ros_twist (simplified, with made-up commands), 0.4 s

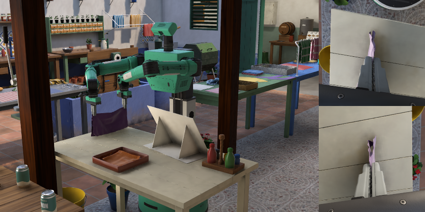R 664 -163 173, -1 0 -100, -3 -100 0, 2. L 381 -151 172, 0 0 -100, 3 100 0, 2. Base. Camera 2434 1944 887, -74 -63 -24, -65 76 -1

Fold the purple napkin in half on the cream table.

right_twist: {linear: {x: 0.003, y: 0.055, z: -0.040}, angular: {x: -0.03, y: 0.00, z: 0.00}}
right_gripper: {position: 0.006}
left_twist: {linear: {x: 0.003, y: 0.055, z: -0.041}, angular: {x: -0.03, y: 0.01, z: 0.00}}
left_gripper: {position: 0.000}
cmd_vel: {linear: {x: 0.000, y: 0.000}, angular: {z: 0.000}}
